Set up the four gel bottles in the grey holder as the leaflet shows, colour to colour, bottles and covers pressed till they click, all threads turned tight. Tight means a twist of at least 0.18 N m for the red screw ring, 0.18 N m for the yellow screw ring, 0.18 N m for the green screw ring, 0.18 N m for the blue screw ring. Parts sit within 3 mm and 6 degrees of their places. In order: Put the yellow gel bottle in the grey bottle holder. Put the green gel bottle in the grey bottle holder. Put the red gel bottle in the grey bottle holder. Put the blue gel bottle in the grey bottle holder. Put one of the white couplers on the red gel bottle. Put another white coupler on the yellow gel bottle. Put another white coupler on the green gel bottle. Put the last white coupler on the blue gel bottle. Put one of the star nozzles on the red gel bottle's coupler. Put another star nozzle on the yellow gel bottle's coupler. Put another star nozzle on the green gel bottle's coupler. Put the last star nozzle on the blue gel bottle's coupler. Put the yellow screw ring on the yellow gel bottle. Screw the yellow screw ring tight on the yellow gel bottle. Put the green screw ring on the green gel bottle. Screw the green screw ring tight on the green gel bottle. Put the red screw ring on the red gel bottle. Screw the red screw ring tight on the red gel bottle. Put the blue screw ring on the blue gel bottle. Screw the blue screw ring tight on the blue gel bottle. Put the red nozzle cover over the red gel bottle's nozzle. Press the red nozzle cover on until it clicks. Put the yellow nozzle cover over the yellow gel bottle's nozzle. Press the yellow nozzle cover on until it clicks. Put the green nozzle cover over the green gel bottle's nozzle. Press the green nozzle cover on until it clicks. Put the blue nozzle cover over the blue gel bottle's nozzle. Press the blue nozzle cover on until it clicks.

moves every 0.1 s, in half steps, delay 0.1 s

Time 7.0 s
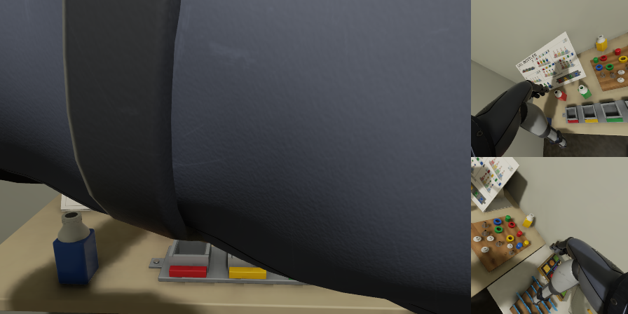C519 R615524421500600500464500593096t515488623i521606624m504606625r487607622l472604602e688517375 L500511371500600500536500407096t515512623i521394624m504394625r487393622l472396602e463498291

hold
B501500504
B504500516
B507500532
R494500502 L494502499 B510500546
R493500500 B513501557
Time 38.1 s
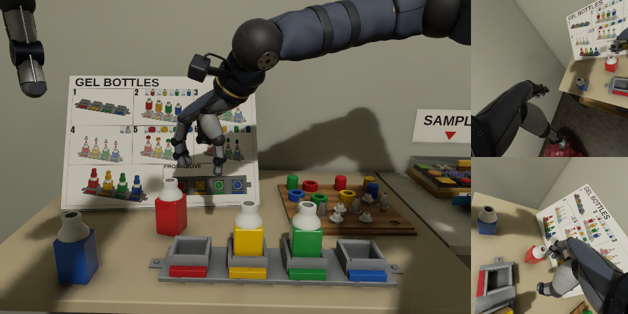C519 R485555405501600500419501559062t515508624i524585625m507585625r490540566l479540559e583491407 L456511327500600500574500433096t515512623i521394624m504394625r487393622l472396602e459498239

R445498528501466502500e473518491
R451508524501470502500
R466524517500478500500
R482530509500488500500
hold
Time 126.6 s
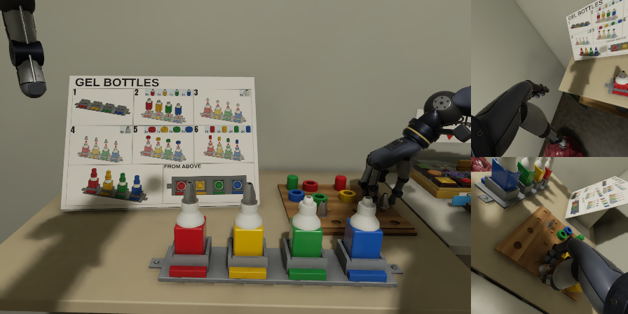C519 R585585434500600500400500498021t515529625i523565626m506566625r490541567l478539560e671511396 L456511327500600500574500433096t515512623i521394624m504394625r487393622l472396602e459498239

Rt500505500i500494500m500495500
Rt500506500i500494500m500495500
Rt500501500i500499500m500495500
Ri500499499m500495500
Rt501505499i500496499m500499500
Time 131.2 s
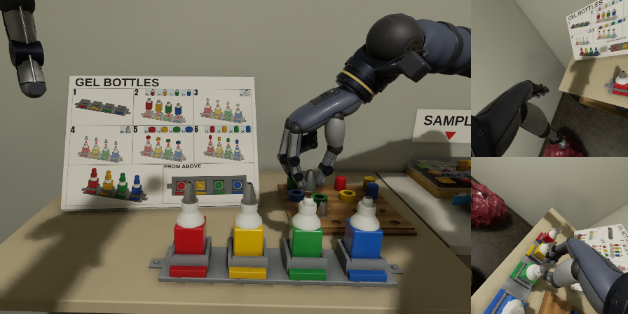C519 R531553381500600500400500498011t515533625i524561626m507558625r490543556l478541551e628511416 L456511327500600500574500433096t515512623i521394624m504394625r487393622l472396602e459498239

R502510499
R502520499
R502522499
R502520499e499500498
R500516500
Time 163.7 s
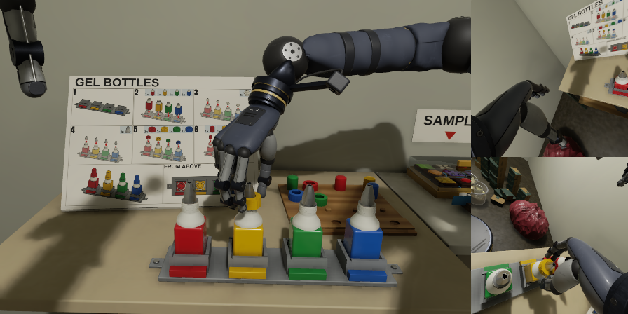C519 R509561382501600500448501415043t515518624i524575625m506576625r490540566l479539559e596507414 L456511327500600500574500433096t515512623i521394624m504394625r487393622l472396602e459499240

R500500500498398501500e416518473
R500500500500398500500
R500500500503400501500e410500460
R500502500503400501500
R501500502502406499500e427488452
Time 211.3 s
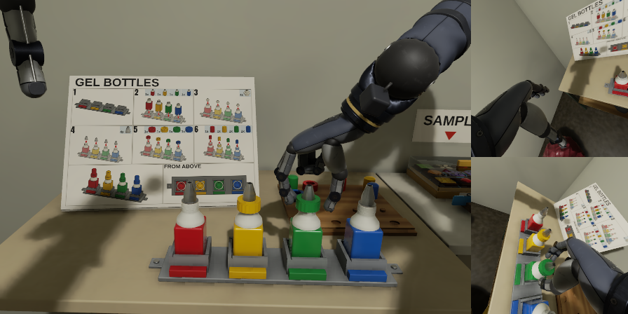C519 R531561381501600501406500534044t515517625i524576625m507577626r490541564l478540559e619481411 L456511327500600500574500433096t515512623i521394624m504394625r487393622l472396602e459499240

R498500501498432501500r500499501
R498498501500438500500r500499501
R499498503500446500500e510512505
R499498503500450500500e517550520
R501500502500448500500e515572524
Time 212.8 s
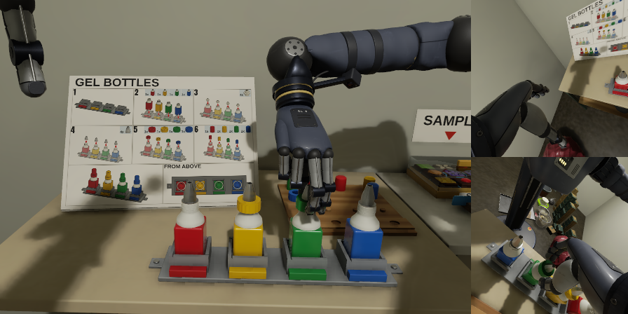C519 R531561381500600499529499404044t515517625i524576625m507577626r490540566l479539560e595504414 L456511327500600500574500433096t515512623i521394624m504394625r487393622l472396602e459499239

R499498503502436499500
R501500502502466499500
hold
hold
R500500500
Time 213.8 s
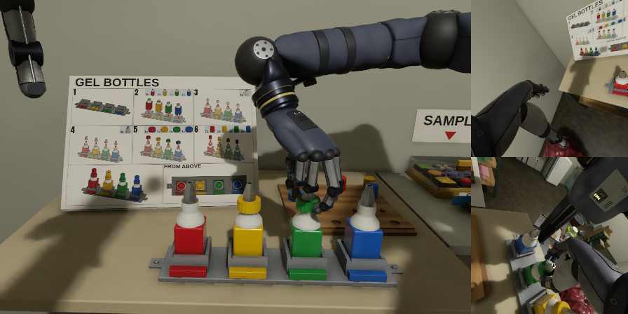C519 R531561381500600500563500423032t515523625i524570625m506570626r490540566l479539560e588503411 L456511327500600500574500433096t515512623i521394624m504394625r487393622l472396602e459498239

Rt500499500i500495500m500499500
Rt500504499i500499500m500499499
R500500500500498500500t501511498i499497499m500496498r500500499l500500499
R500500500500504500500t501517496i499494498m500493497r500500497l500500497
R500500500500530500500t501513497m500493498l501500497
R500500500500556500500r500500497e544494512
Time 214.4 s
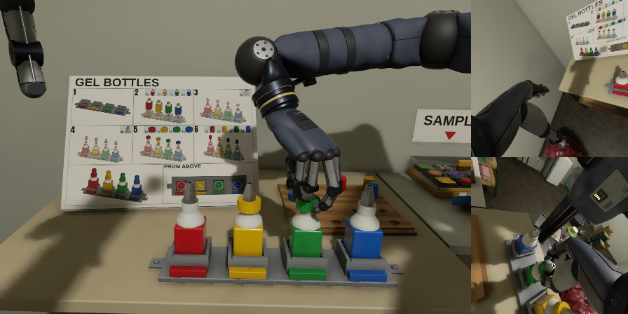C519 R531561381500600500560500420029t515524624i524567625m506569625r490540564l479539558e590503412 L456511327500600500574500433096t515512623i521394624m504394625r487393622l472396602e459498239

R502500499500580500500r500500497l501501497
R500500500500596500500
R500500500500602500500t501514497m500493498r500500497l500500498e593496516
R502500499500604500500t501516496i499493498m500492497r500500497l500500498
R500500500500604500500t502517496i499492498m499491497l500500498e590482504
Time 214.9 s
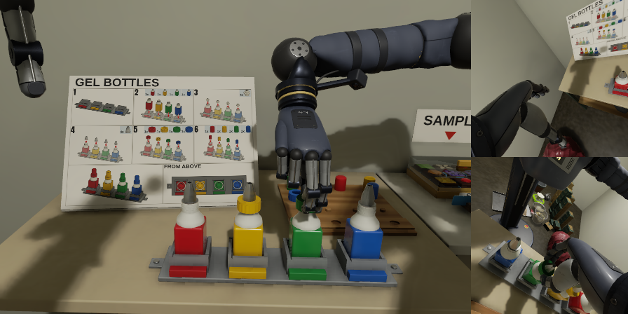C519 R531561381500600501482501402028t514524624i524567625m507569625r490540560l479539554e611502416 L456511327500600500574500433096t515512623i521394624m504394625r487393622l472396602e459499240

R500500500500602500500r500501498l500501498
R500500500501596502500
R500500500501588502500r500501499l500501499e546456490
R500498500498576501500
R500500500498568501500i498492498r499501499l500501499
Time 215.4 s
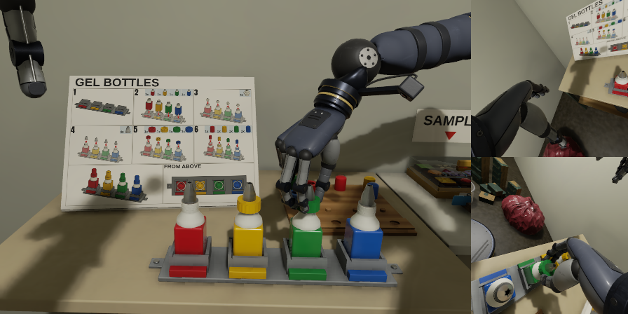C519 R531561380500600500412500452028t514525624i524567625m506569625r491541557l479541552e626493414 L456511327500600500574500433096t515512623i521394624m504394625r487393622l472396602e459498239

R500500500500564500500e504486495
R499500503501566497500e497506502
R499500503501570497500r500502499
R499500503500576500500
R499500503501582502500
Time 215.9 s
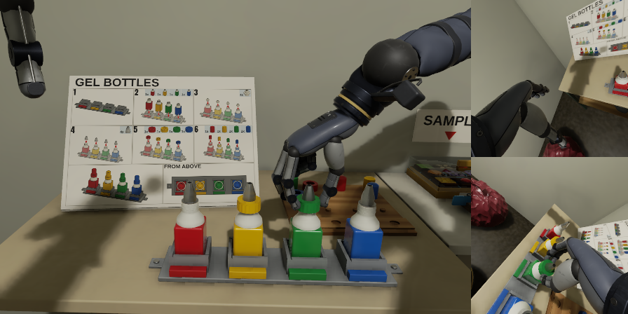C519 R531561380501600500400501505028t515525624i524567625m506569625r490542556l478541551e625492414 L456511327500600500574500433096t515512623i521394624m504394625r487393622l472396602e459499239

R501500502500592500500e423492499
R501500502500600500500
R503500501500604500500e388480484
R503500501502606499500e381476474
R502500499502606499500e387482468
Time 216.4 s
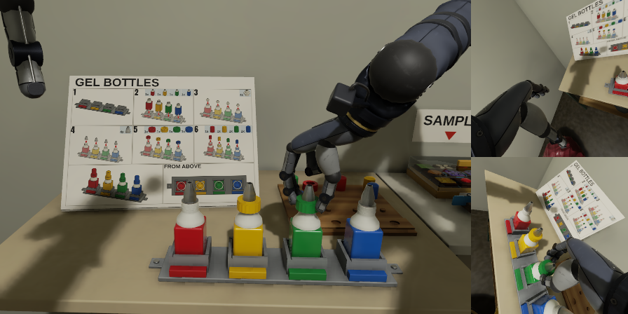C519 R531561381499600499448500585028t516525624i524567625m506568625r490543556l478541551e598489412 L456511327500600500574500433096t515512623i521394624m504394625r487393622l472396602e459499240

R502500499501606497500e403492467
R503500501499604498500e419474459
R503500501500596500500e435456454
R503500501502580499500e452458459
R503500501500558500500e467470467
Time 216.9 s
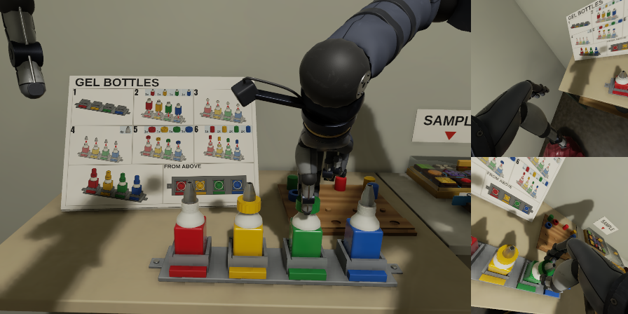C519 R531561381500600500531500595028t516525624i524567625m506568625r490543556l478541551e580483403 L456511327500600500574500433096t515512623i521394624m504394625r487393622l472396602e459499240

R503500501500528500500t500517496
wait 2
Rt500510498i499495499m500495499
Rt500502500i500499500m500499500
Rt500499500i500501500m500501500
R502500499498494501500t500498500i500503500m500503500
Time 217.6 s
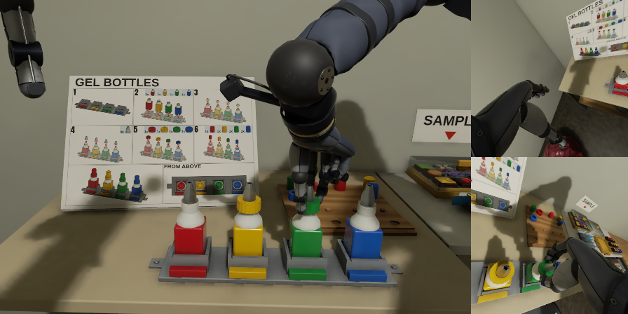C519 R531561381500600501555500583031t516523625i524568625m506569625r490543556l478541551e575479399 L456511327500600500574500433096t515512623i521394624m504394625r487393622l472396602e459499240

R502500499498476501500t500497500i500504500m500504500
R500500500500452500500t500495500i500506500m500506500r500499501l500499501e517486504
R500498500500428500500i500505500r500500503l501498503
R500498500500410500500t499498500r500499504l501498505
R500500500500402500500m501501500r500497505e566488524
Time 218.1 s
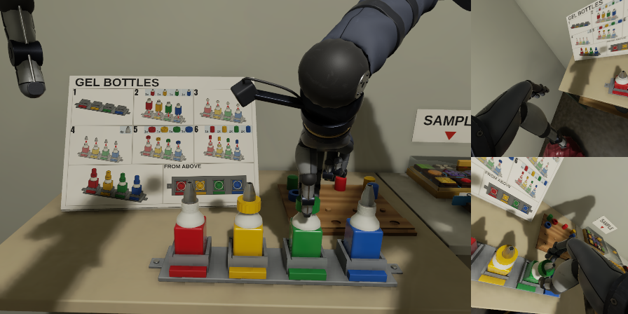C519 R531561381500600500516500599042t516518625i524575625m506575625r490543558l479540553e580477401 L456511327500600500574500433096t515512623i521394624m504394625r487393622l472396602e459498239

R500500500500400500500r500498505
R502500499500400500500r500499505l500500502e595500534
R503500501500400500500
R502498499498400501500l500500502e615538535
R502500499498402501500r500500501l500500502
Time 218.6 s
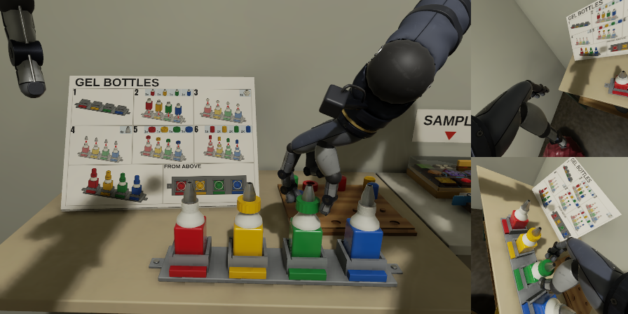C519 R531561380501600500423501563043t515518625i524575625m507576625r490540565l479539558e608479410 L456511327500600500574500433096t515512623i521394624m504394625r487393622l472396602e459499239

R501500502499410503500
R499500503498416501500
R499500503500426500500e537492495
R499500503500436500500
R498498501498444501500e512504500
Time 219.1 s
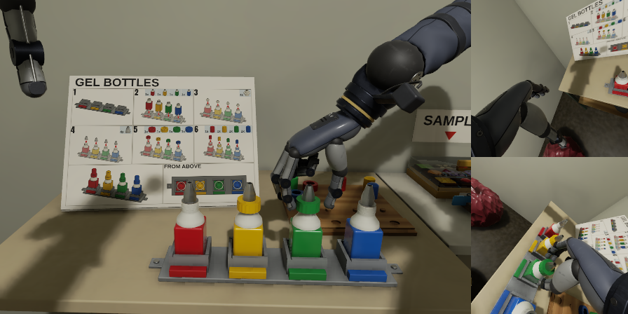C519 R531561381501600500400501494043t515518625i524575625m507576625r490540566l478539559e623481411 L456511327500600500574500433096t515512623i521394624m504394625r487393622l472396602e459498239

R498498501498446501500e515540512
R499500503500442500500e512564519
R501502502500438500500e506576520
R502500499498436501500e494574516
R502500499500428500500e475570513
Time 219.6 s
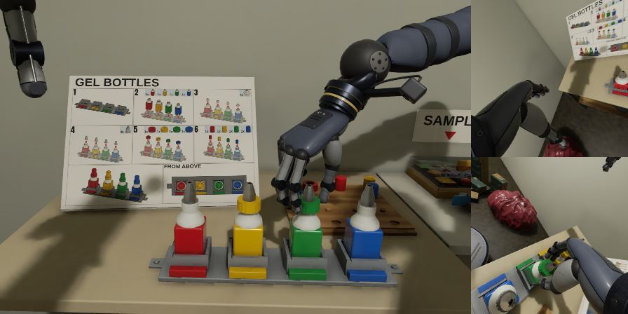C519 R531561381500600500418500443043t515518625i524575625m507576625r490540566l478539559e624496415 L456511327500600500574500433096t515512623i521394624m504394625r487393622l472396602e459499240

R500500500501412502500
R500500500501402502500
R497500499500398500500e419514500
R499500498500398500500
R500500500500400500500e407502488
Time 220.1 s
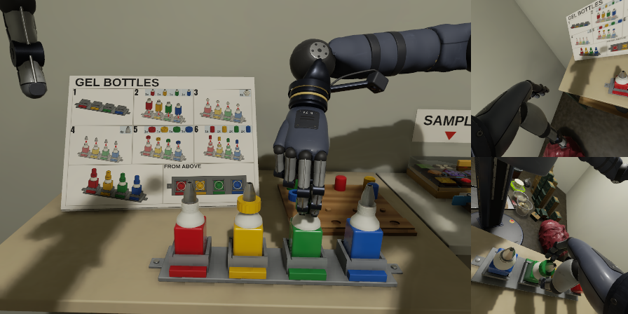C519 R531561381500600500493500400043t515518625i524575625m507576625r490540566l478539559e606505416 L456511327500600500574500433096t515512623i521394624m504394625r487393622l472396602e459499240

R500500500500412500500
R500500500502430499500
R501502502502454499500
hold
hold
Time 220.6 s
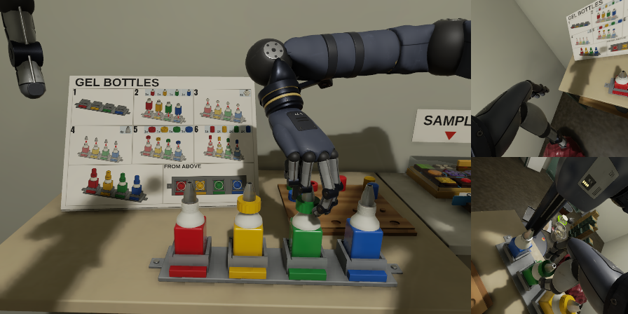C519 R531561381500600499546499411043t515518625i524575625m507576625r490540566l478539559e592506413 L456511327500600500574500433096t515512623i521394624m504394625r487393622l472396602e459498239

hold
Rt500502500i500499500m500499500
Rt500506500i500495500m500495500
R500500500500498500500t500506500
Rt500506500i500495500m500495500
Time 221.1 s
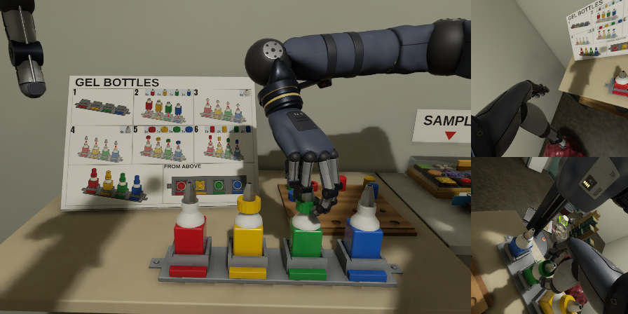C519 R531561381500600500546500411034t515522625i524571625m507572625r490540566l478539559e592506413 L456511327500600500574500433096t515512623i521394624m504394625r487393622l472396602e459498239

Rt500505500i500495500m500495500
Rt500500499i500495500m500495500
Ri500497500m500500499
Rt501509498i499498499m500497498
R500500500500502500500t501517497i499495499m499494498r500500497l501500498
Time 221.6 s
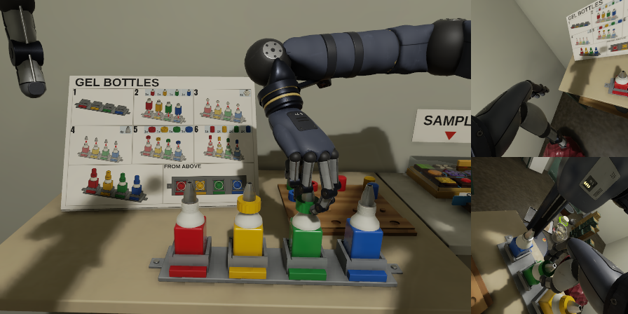C519 R531561381500600500547500412030t515523624i524568626m507570625r490540566l478539559e592506413 L456511327500600500574500433096t515512623i521394624m504394625r487393622l472396602e459498239

R500500500500524500500t502521495i499493498m499491498e519492504
R501500497500550500500t501519495i499492498r500500497l501501497
R501500497500574500500m500491497r500500497
R501500497500590500500r500500497l500500498e581496515
R499500498500598500500r500500497l500500498
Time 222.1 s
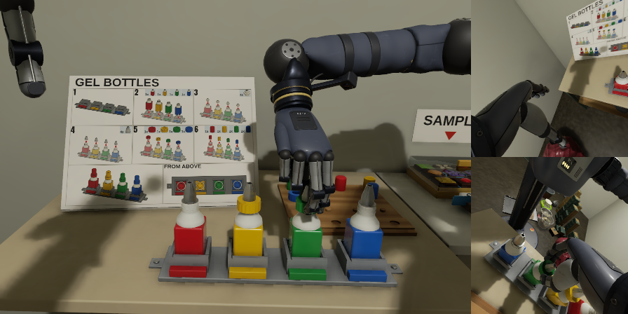C519 R531561381500600500496500400028t515525624i524567625m506569625r490540561l479540555e605505416 L456511327500600500574500433096t515512623i521394624m504394625r487393622l472396602e459499240

R499500498501600502500
R499500498501598502500r500501497l500501498e585482500
R499500498500596500500
R497500499498588501500
R498500501498578501500r499501498l500501498
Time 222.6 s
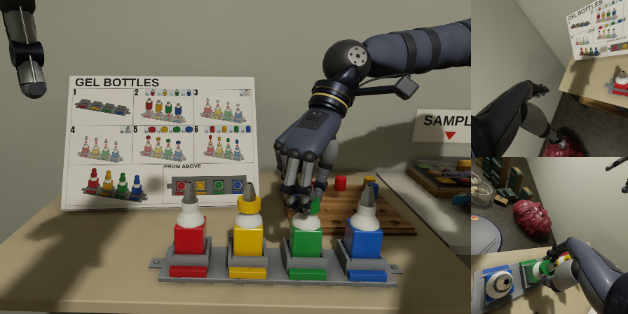C519 R531561380500600500420500440028t515525624i524567625m506569625r490541558l479541553e624500416 L456511327500600500574500433096t515512623i521394624m504394625r487393622l472396602e459499240

R498500501500574500500e520468494
R498500501500570500500e509482496
R499500503500570500500r500502499e503504501
R499500503499572498500
R498500504500576500500
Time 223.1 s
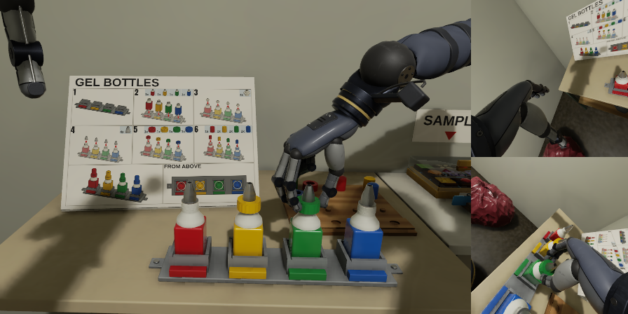C519 R531561380500600500400500502028t515526624i524568625m507570625r490543556l478542551e626498415 L456511327500600500574500433096t515512623i521394624m504394625r487393622l472396602e459498239

R498500504500582500500
R499500503500588500500
R501500502502596499500e406486498
R501500502502600499500
R501500502502602499500e387476482
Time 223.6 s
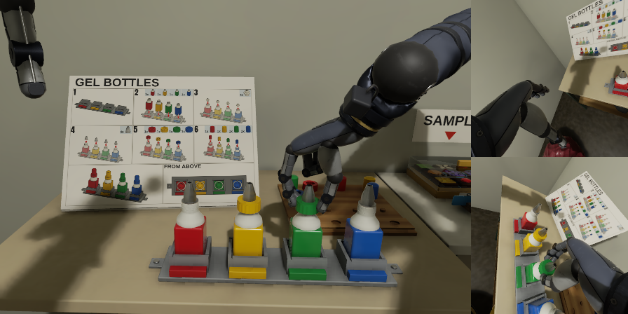C519 R531562380500600500435500576028t515526624i524568625m507569625r490543556l478542551e606497415 L456511327500600500574500433096t515512623i521394624m504394625r487393622l472396602e459499240

R502500503500602500500
R503500501500600500500e403474467
R503502501501590497500e416448459
R503500501501572497500e439446461
R503500501500548500500e467466474
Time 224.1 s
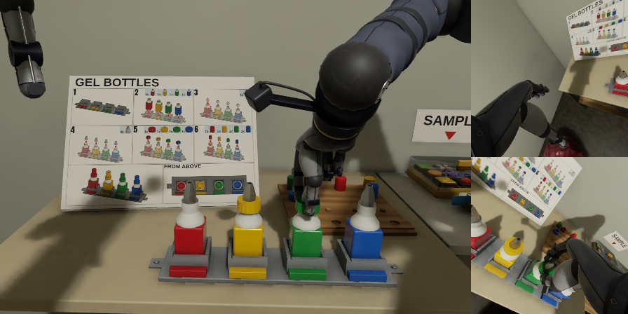C519 R531562381500600500515500599028t515526624i524568625m507569625r490543556l478542551e582487406 L456511327500600500574500433096t515512623i521394624m504394625r487393622l472396602e459498240

R504500502500522500500
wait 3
Rt500509498i499496499m500496499
Rt500499500i500499500m500499500
Rt500499500i500502500m500501500
R503500501498494501500t500498500i500503500m500503500
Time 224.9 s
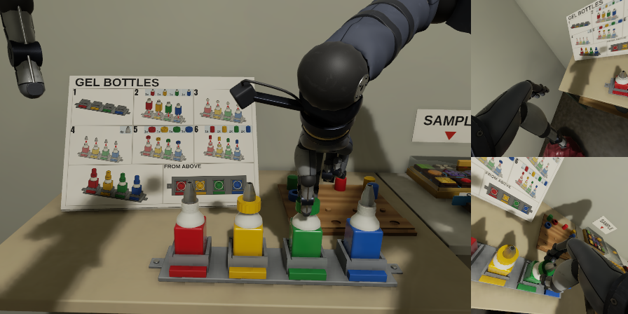C519 R531562381500600501525499597030t516523625i524568626m507569625r490543556l478542551e580485404 L456511327500600500574500433096t515512623i521394624m504394625r487393622l472396602e459499240

R502500499498474501500t500498500i500504500m500504500
R502500499500452500500t499495500i500506500m500506500r500499502l500499501
R501500502500430500500m500504500r500496503l501497503e549488516
R500500500500412500500r500499505l501498505
R502498499500404500500r500499504
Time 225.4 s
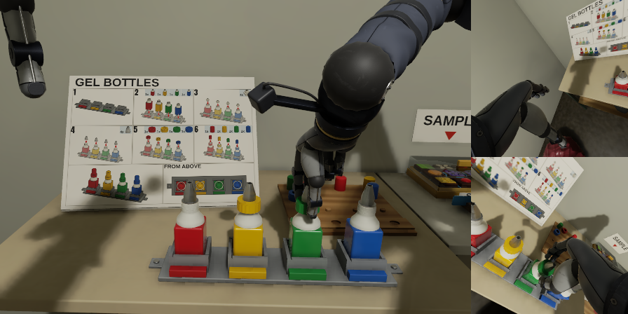C519 R531562381500600500483500599042t516518625i524575625m507576625r490541558l478539553e591483408 L456511327500600500574500433096t515512623i521394624m504394625r487393622l472396602e459499240

R502498499498402501500r500501505l500500502e602506525
R500500500498400501500l500500502
R500500500498400501500r500500502e610516515
R500498500499404503500r500500502l500500502
R500498500498410501500e573496499
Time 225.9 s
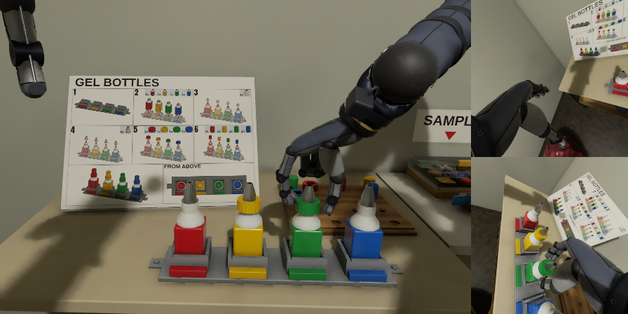C519 R531562381501600500415501553043t515517625i524575625m507576625r490541564l478539557e613486413 L456511327500600500574500433096t515512623i521394624m504394625r487393622l472396602e459499239

R501500502500422500500l501500502
R498498501498436501500r500499501e522484493
R498500501498442501500
R498498501501442502500e508518505
R498500501501442502500e512556516
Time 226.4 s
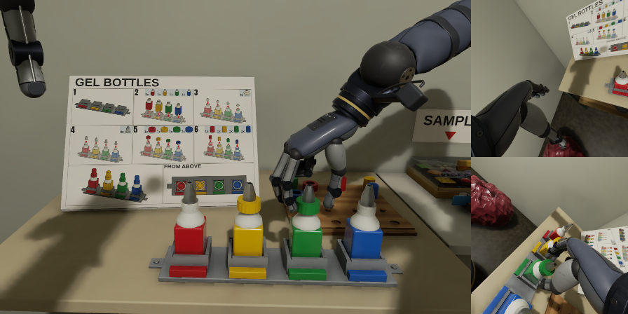C519 R531562381501600500402501481043t515517625i524575625m507576625r490540566l479539559e624485413 L456511327500600500574500433096t515512623i521394624m504394625r487393622l472396602e459499239

R501500502498440501500e506572517
R501500502498436501500e495572515
R501500502500422500500e473570513
R500502500502408499500
R499500498500402500500
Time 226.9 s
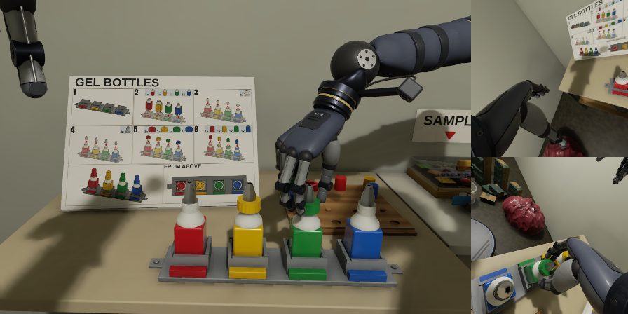C519 R531562381500600500433500426043t515517625i524575625m507576625r490540566l479539559e619503416 L456511327500600500574500433096t515512623i521394624m504394625r487393622l472396602e459499240

R499500498498400501500
R500500500500400500500e416508495
R500500500500404500500
R500500500500420500500
R502502499502440499500e445496488
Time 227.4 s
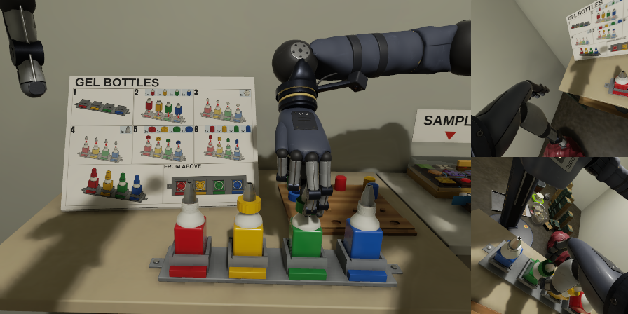C519 R531562381500600499517499402043t515517625i524575625m507576625r490540566l479539559e598507415 L456511327500600500574500433096t515512623i521394624m504394625r487393622l472396602e459499240

R501500502503466501500
hold
hold
hold
Rt500505500i500495500m500495500
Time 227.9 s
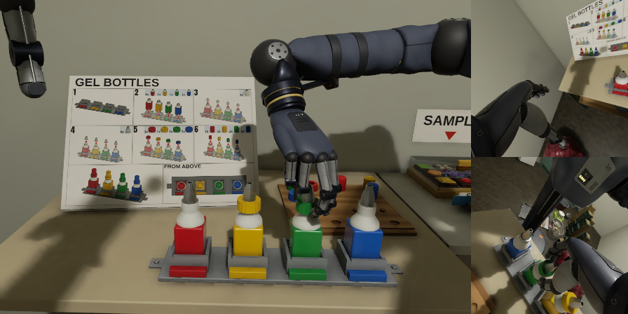C519 R531562381500600500538500407043t515517625i524575625m507576625r490540566l479539559e595506414 L456511327500600500574500433096t515512623i521394624m504394625r487393622l472396602e459498239

Rt500506500
Ri500495500m500495500
R502500499500498500500t500505500i500495500m500495500
Rt500505500i500495500m500495500
Rt499500500i500494500m500499500
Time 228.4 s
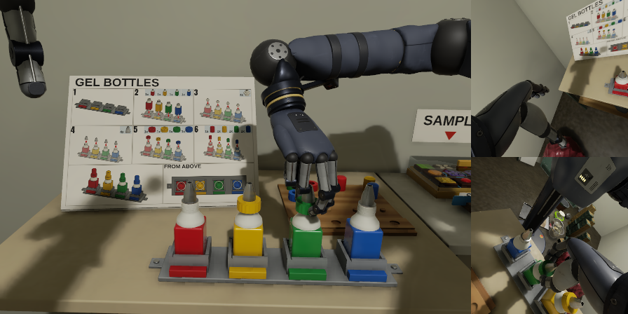C519 R531562381500600500539500408030t515523625i524568626m507569626r490540566l479539559e594506414 L456511327500600500574500433096t515512623i521394624m504394625r487393622l472396602e459498239

R500500500t500509498i499496499m499496498
Rt502524493i498490497m499489496r500500497l500500498
R498500501500498500500t504537485i497483494m499483493
R500500500500502500500t504539483i497481493m499482492r500500497l501500497
R499500498500526500500t503539484i497480493m499480492r500500497
R499500498500552500500t503538484r500500497l501501498
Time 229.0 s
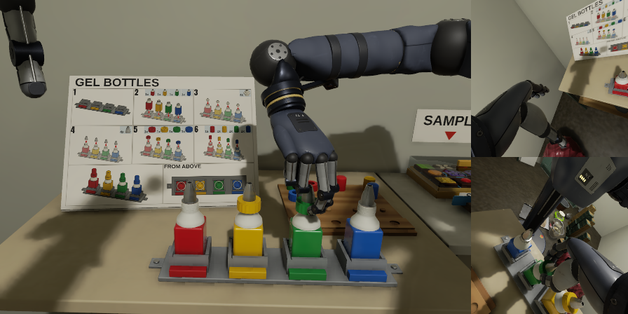C519 R531562381500600500532500405027t516526624i523567625m505568625r490540562l479539556e596506414 L456511327500600500574500433096t515512623i521394624m504394625r487393622l472396602e459498239

R499500498500576500500m500481492r500500497l500500498e562496512
R499500498500592500500i498480493r500500497l500500498
R499500498500600500500e585488507
R499500498501600502500r500501497l500501498
R497500499501596502500
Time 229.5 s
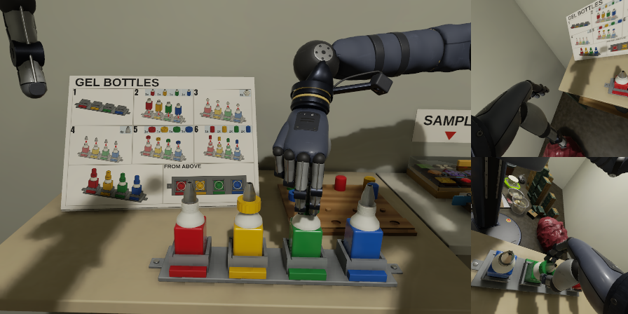C519 R531562380501600501451501413027t516526624i524567625m505568625r490540558l479540553e617504416 L456511327500600500574500433096t515512623i521394624m504394625r487393622l472396602e459499239

R498500501498592501500e561474494
R498498501498584501500t502539483r499501499l500501499
R498498501500576500500
R497500502500572500500
R498500504500570500500r500502499l500501499e506498498
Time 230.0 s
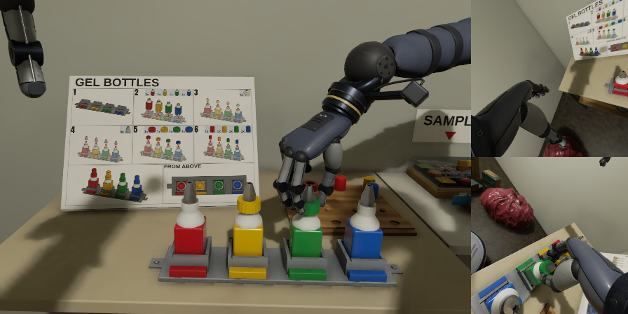C519 R531562380500600500406500465026t515526624i524567625m506568625r490542557l478541552e626498415 L456511327500600500574500433096t515512623i521394624m504394625r487393622l472396602e459498239

R499500506500570500500
R499500506500572500500
R499500506502578499500
R500500504502586499500
R500500504502594499500
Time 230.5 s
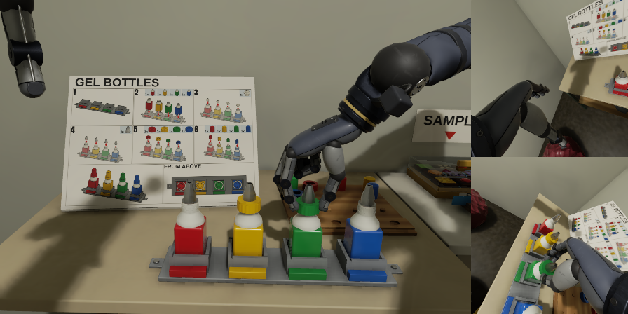C519 R531562380500600499408500540027t515526624i524567625m506568625r490543556l478542551e620498416 L456511327500600500574500433096t515512623i521394624m504394625r487393622l472396602e459499240

R502500503502600499500
R502500503502602499500e387482487
R505500504501602497500e388478477
R506500506501594497500t508538484m499479491e406486475
R508500505501576497500t512538484m499478491e428474473
